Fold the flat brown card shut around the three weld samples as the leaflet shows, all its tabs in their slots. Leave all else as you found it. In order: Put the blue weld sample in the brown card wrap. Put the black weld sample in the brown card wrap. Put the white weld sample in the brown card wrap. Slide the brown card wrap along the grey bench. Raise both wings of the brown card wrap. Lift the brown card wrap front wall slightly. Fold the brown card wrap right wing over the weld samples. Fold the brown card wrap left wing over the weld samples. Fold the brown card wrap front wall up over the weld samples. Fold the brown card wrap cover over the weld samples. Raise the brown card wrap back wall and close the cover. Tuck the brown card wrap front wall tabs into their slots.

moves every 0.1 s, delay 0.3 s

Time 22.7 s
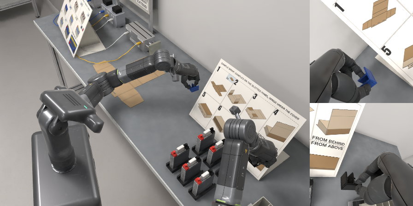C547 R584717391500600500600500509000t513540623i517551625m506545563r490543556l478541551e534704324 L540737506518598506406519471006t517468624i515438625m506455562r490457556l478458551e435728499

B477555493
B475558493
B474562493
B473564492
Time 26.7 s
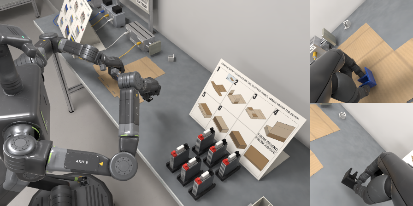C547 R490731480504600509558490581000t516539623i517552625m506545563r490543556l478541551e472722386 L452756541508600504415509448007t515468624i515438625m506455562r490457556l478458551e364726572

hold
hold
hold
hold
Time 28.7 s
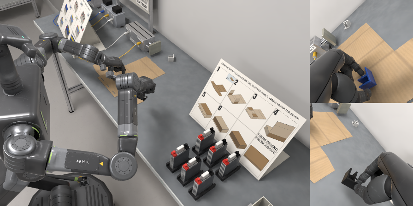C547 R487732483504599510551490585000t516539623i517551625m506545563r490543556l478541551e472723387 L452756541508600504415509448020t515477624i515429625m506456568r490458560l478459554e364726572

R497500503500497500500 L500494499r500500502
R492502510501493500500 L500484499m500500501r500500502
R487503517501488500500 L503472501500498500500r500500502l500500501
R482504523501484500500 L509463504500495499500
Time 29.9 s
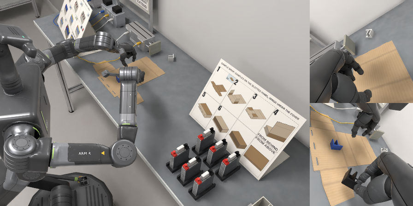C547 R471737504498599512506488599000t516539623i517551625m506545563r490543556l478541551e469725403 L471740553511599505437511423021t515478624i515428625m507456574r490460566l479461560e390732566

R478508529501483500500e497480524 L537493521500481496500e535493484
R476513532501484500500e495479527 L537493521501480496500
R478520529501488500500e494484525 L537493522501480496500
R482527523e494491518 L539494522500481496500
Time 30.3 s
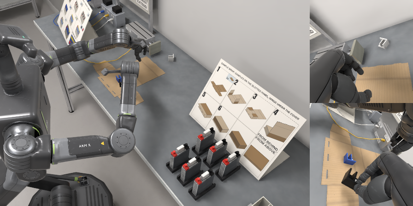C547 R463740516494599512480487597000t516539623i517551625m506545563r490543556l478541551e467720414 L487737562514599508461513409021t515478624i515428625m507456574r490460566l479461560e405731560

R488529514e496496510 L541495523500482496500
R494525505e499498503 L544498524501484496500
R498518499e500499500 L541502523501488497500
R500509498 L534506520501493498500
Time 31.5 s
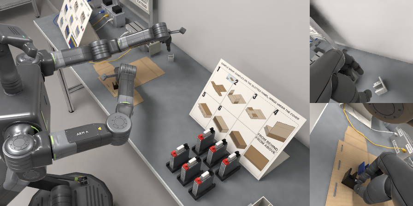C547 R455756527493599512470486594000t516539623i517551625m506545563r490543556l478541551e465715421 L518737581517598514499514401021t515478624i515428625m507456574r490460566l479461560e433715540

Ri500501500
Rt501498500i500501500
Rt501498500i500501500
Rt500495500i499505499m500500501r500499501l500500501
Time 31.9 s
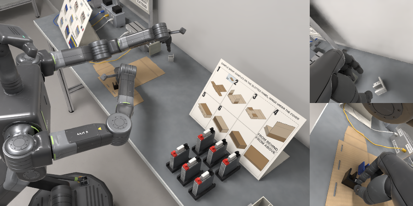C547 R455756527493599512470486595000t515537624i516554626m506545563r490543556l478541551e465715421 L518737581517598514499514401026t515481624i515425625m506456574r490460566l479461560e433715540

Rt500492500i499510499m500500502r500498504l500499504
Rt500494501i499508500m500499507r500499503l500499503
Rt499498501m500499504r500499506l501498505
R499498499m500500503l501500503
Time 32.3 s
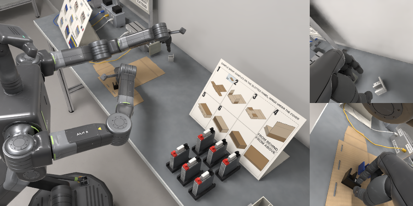C547 R455756527493599512470486595004t515533624i516558625m506545564r490542557l478541552e465715421 L518737581517598514499514401026t515481624i515425625m506456574r490460566l479461560e433715540

R499490499t500501500m500499504r500500504l500500503e501491501
R500481498500499500500t500501500r500500502l500500502e503481500
R506474490500497500500m500499504r500500502e506477495
R512472480500494499500m500500502l501500501e508476487 L500500499
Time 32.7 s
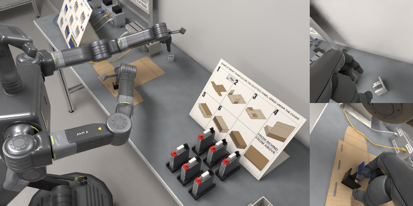C547 R455755527493599512470486595008t515530625i515563626m506544570r490541563l478540557e466714421 L518737581517598514499514401026t515481624i515425625m506456574r490460566l479461560e433715540

R521476469500491499500m500501502l501500501e509484480 L503510500
R526483462499488499500r500499501e509490477 L506524501
R531495459499487499500e508501478 L506533503
R532502460499486498500r500499501l500499501e506506481 L505535503
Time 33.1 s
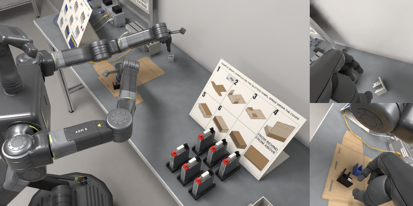C547 R460745520493599512463487592007t515531625i515563626m506543574r490541565l479540558e469705416 L519739582517598514499514401026t515481624i515425625m506456574r490460566l479461560e433715540

R527507467499487498500e502509486 L502529502
R520508475499490499500e501508493 L500525500
R511505486500495499500 L498514500
hold
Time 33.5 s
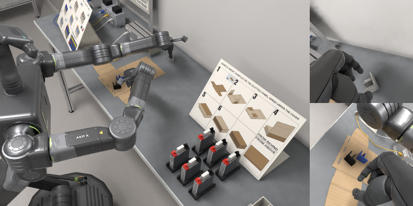C547 R473745504494599509446489584007t515531625i515563626m506543574r490540566l479539560e472706407 L521753583517598514499514401026t515481624i515425625m506456574r490460566l479461560e434720537

R499499498500499500500 L499498499
hold
R499499499 L499498498
hold
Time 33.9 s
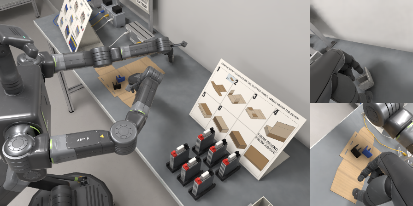C547 R476746501494599509442489581007t515531625i515563626m506543574r490540566l478539560e472707406 L521757583517598514499514401026t515481624i515425625m506456574r490460566l479461560e434721537

Lt500495500i500504500
Lt500489500i500510500
Lt500488500i500511500
Lt500493500
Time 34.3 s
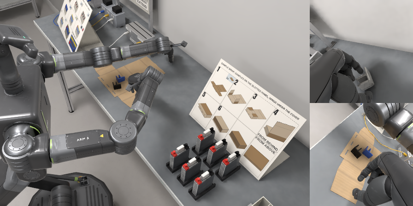C547 R476746501494599509442489581007t515531625i515563626m506543574r490540566l478539560e472707406 L521757583517598514499514401025t515481624i515426625m506456574r490460566l479461560e434721537

Lt501493498i501507498m500500499r500500499l500500499
Lt500501500i500501500m499500500r500499500l501500500
Lt500499500i500502500
Lt501487496i502513496m500500498r500500498l500500499
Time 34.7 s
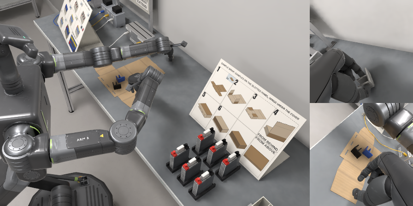C547 R476746501494599509442489581007t515531625i515563626m506543574r490540566l478539560e472707406 L521757583517598514499514401008t515469624i516436625m507456574r490460566l479461559e434721537

Lt503474490i504525490m500500497r500500497l500500497
Lt503472488i504527488
L499491499500502499500t503474490i505525489m500500497r500500497l501500497
L498477499500504499500t503476491i504524490m500500497r500500497
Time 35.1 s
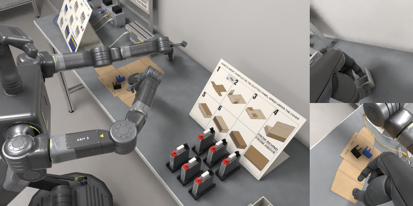C547 R476746501494599509442489581007t515531625i515563626m506543574r490540566l478539560e472707406 L521757583517598514499514401006t515468623i516438624m506456572r490460564l479461558e434721537

L494467498500508500500t503477491i503523490m500500497l501499498
L488468494500514500500t503479492i504520492m500500497r500500497l500500498
L481478492500518500500t502481493i503518493m500500497l500500498
L477489490500520500500t502482494i503516494m500500497r500499497l500500498
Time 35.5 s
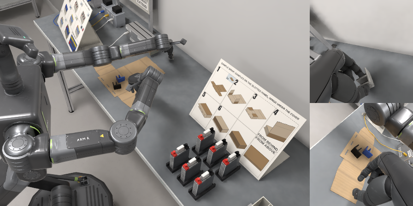C547 R476746501494599509442489581007t515531625i515563626m506543574r490540566l478539560e472707406 L521750583518597513494514401006t515468624i515439624m506456569r490460561l479461555e432721540

L475495489500521500500t502483495i503515495m500500497l500499498e464515529
L475498488500521501500t502484495e464511526
L476497489499520500500i502514495m500499498r499499498l500499499
L476498489499520500500t502485495l500499499
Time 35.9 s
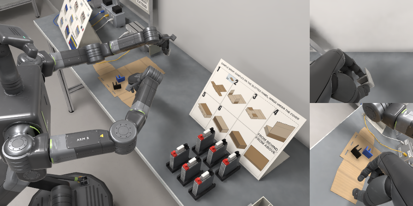C547 R476746501494599509442489581007t515531625i515563626m506543574r490540566l478539560e472707406 L512744579521597508468515407006t515468624i516439624m506456565r490459558l479460552e419728552

L476498489499520500500r500499499
L476498489500520500500r500498499l500499499
L476498489500520500500
L476498489499520500500
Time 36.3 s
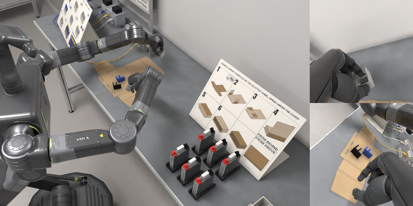C547 R476746501494599509442489581007t515531625i515563626m506543574r490540566l478539560e472707406 L503744575522597502443514419006t515468624i516438625m506455563r490458556l478459551e404731561

L476498489499521500500
L476497490500521500500
L476497490500520500500
L476498490500520501500
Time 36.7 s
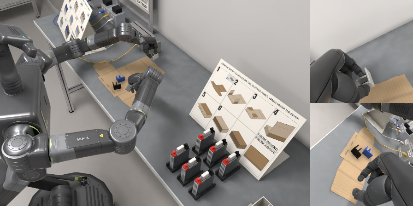C547 R476746501494599509442489581007t515531625i515563626m506543574r490540566l478539560e472707406 L493744570522597495422514439006t515468624i516438625m506455563r490457556l478458550e391730567

L476498489499520501500
L476498489499520500500
L476498489499520500500
L477498490500520500500e475484507
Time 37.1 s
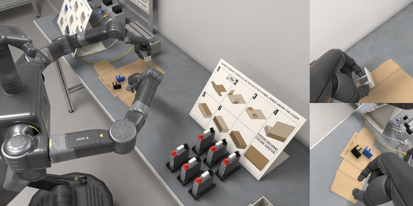C547 R476746501494599509442489581007t515531625i515563626m506543574r490540566l478539560e472707406 L483743566519598490408514464006t515468624i516438625m506455563r490457556l478458550e378727571

L477497490500520500500
L476498489500520500500
L477497489499519500500
L477498489499520501500
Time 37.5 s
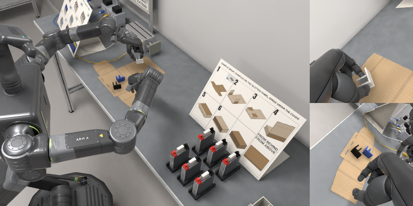C547 R476747501493599509442489581007t515531625i515563626m506543574r490540566l478539560e472708406 L474743562515598485401514491006t515468624i516438625m506455563r490457556l478458550e368721574

L477498489500520500500
L476498489500520500500
L476498489500520500500
L476498489500520501500
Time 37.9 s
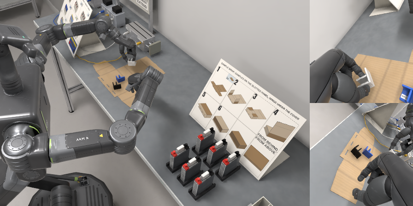C547 R476746501494599509442489581007t515531625i515563626m506543574r490540566l478539560e472707406 L464743558510598481403514519006t515468624i516438625m506455563r490457556l478458550e361715575

L477499489500520501500
L477500489499520500500
L476502488499520500500
L474505487500520500500
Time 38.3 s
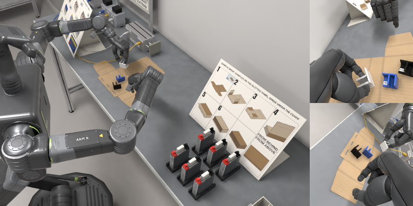C547 R476746501494599509442489581007t515531625i515563626m506543574r490540566l478539560e472707406 L455742553504598479412514545006t515468624i516438625m506455563r490457556l478458550e357711575

L474512486500519501500
L475521486500518501500
L480526488500513500500
L488527493500507500500
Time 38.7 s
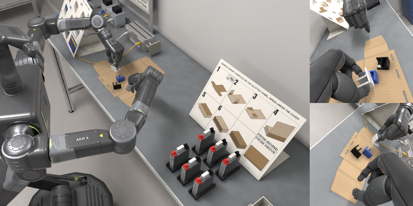C547 R476746501494599509442489581007t515531625i515563626m506543574r490540566l478539560e472707406 L445745548498598478428514568006t515468624i516438625m506455563r490457556l478458550e354705575

L495521497
hold
L500501499
hold
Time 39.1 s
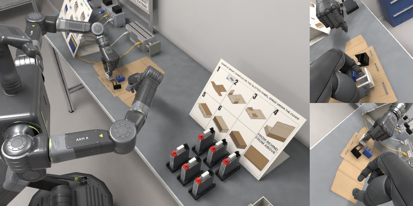C547 R476746501494599509442489581007t515531625i515563626m506543574r490540566l478539560e472707406 L439756545495597478437514576006t515468624i516438625m506455563r490457556l478458550e353702575

hold
Lt502488496i501511496
Lt501495499i501504499
Lt500501500i500499500
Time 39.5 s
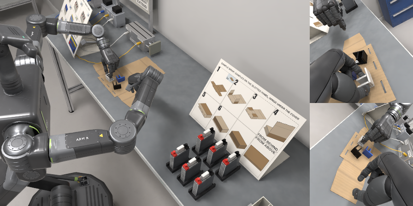C547 R476746501494599509442489581007t515531625i515563626m506543574r490540566l478539560e472707406 L439757545495597478437514576006t515468624i516438625m506455563r490457556l478458550e353703575

Lt500501500
Lt500502500i500499500
Lt500502500i500498500
Lt500505500i500495500m500500501r500501501l500500501
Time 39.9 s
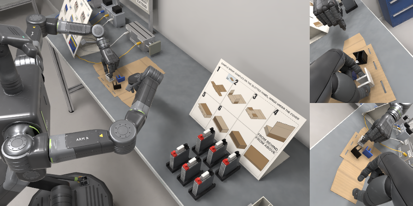C547 R476746501494599509442489581007t515531625i515563626m506543574r490540566l478539560e472707406 L439756545495598478437514576009t515470624i516436625m506455563r490457556l478458550e353703575

Lt500505500i500495500m500502504r500502504l500502503
Lm500502507l501503504
Lm500502508r500502506l500501504
Lm500500506r500500504l501500503
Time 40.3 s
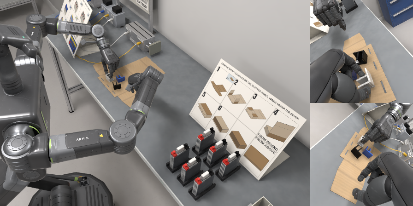C547 R476746501494599509442489581007t515531625i515563626m506543574r490540566l478539560e472707406 L439756545495598478437514576014t515473624i516433625m506455563r490457556l478458551e353703575

L500493499m500499504r500500503l500500502
L499485499m500499502r500500502l500500502
Re500500503 L497476499501500499500m500499502r500500502l500500502e497475499
L492471497503501498500m500500501r500500502
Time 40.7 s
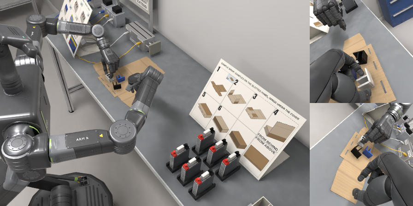C547 R476746501494599509442489581007t515531625i515563626m506543574r490540566l478539560e472707406 L439756545495597478437514576017t515475624i516431625m506457572r490459563l478460556e353703575

L483476495506503495500r500500502l501500502
L473487493508504493500
L472494494508502493500
L478497495506502494500
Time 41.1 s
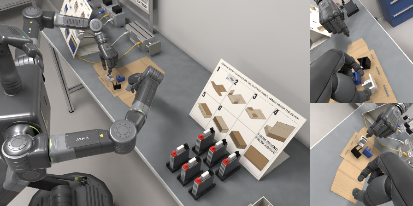C547 R476746501494599509442489581007t515531625i515563626m506543574r490540566l478539560e472708406 L436746545498598483439512578017t515476624i516431625m506457574r490459565l478460558e350687573

L487499497
L495499499501501499500
hold
hold
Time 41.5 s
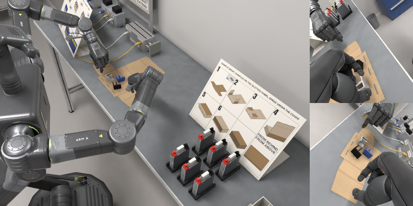C547 R476746501494599509442489581007t515531625i515563626m506543574r490540566l478539560e472708406 L428745543506599491442510581017t515476624i516431625m506457574r490459566l479460559e342675568

L500499498
hold
hold
L500499498
hold
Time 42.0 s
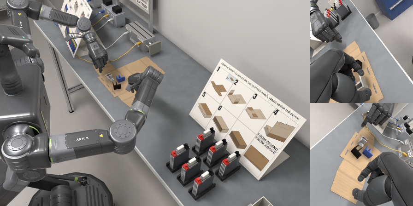C547 R476746501494599509442489581007t515531625i515563626m506543574r490540566l478539560e472708406 L427745543506599491442510581017t515476624i516431625m506457574r490459566l479460559e341674567

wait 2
Lt500501501i499498501
Lt500508502i499490502
Lt500520502i499481502
Lt500530499i500472499
Lt500528497i500475497
Li501484497
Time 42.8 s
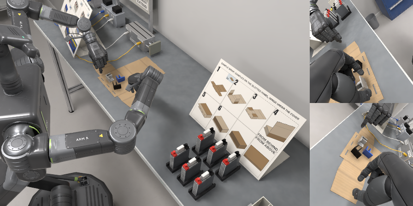C547 R476746501494599509442489581007t515531625i515563626m506543574r490540566l478539560e472708406 L428745543506599491442510581025t515480625i515424627m506457574r490459566l479460559e341674567

hold
hold
hold
Rt500499500i500501500
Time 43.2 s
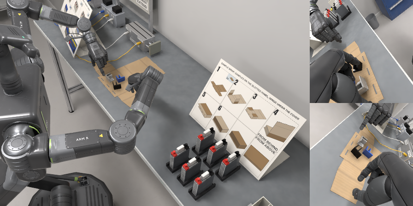C547 R476746501494599509442489581007t515531625i515563626m506543574r490540566l478539560e472708406 L428745543506599491442510581070t515511623i515396624m506457574r490459566l479460559e341674567

Rt500492502i499510502
Rt500478502i499525502
Rt500467500i499534499
Rt500466497i500531496
Rt500477496i501519496
hold
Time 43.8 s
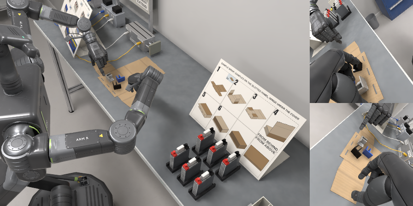C547 R476746501494599509442489581030t515517627i514580628m506544574r490540566l478539560e472708406 L428745543506599491442510581071t515512623i515396624m506457574r490459566l479460559e341674567

hold
hold
hold
hold
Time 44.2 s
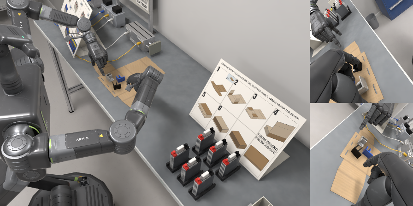C547 R476746501494599509442489581071t515489623i515605624m506544574r490540566l478539560e472708406 L428745543506599491442510581071t515512623i515396624m506457574r490459566l479460559e341674567

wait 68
R497500500t500506502i499494502 L500502499t500494501i499502500
R495502501t500512502i499487502 L500505499t500489501i499507501
R494505502t500515500i500484499 L500509500t501486501i500512501e500510504
R495508502t500512498i500489497 L500510500t500488496e500511504
R496510501t500508493i500491490 L500511499t500488489i500505498e501510504
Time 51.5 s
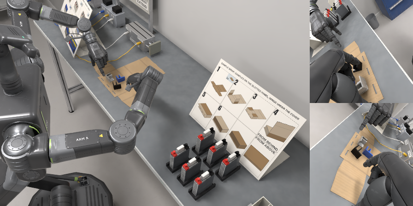C547 R475747501494599509442489581063t515493624i515599626m506544574r490540566l478539560e472708406 L428746543506599491442510581062t515506624i515402626m506457574r490459566l479460559e342675567

R498511499t500505493i500496492 L500511499t500492490i500506490
R499510498t500503494i500497492 L500510499t500498495i500509486
R500510498t500504493i500498495 L499509499t500498495i500504492
R500508499t500504498i500497500 L499507499t500498496i500501497
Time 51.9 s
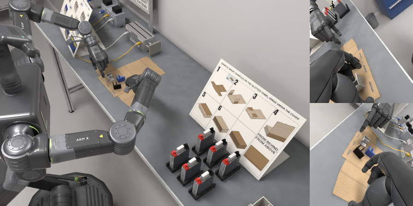C547 R473751502494599509442489581041t515508619i515583617m506544574r490540566l478539560e472710407 L428751544506599491442511581040t515490616i515413624m506457574r490459566l479460559e342679569

R500506499t500509498i501493500m500500497r500501498l501501498 L499507499t498498497i500501498
R499507499t500501500i500499500m500500499r500501500l501500500 L500507499t499500499
R499508499t500503499i500497498m500500499r500500499l500500499 L500508499
R500509499t501505499i501495498m500500497r500500497l500500498 L500509499t501500500
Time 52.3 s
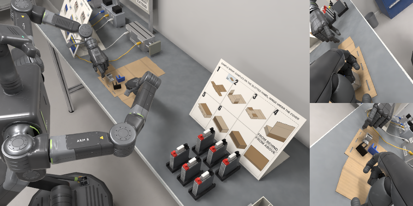C547 R474755502494599509442489581034t515513614i515580615m506544574r490540566l479539559e471712406 L428755544506599491442510581035t515487611i515418614m506457574r490459566l479460559e343680570

R500509499t501507499i501493498r500500497l501500497 L500509499
R499509499t500496497i500505499m500500502r500500502l500500501 L500508499
R499507499r500500502l500500502 L499507499
R499504498r500500502l500500502 L499504499
